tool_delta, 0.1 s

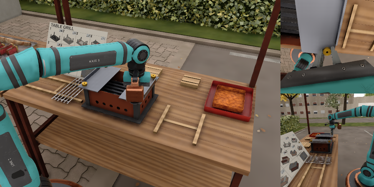R -15 648 867, 0 100 -1, 100 0 -7, 24. Base. Camera 796, 0 59 81, 100 0 0

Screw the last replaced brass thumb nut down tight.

R501500500500500573476 B500500500
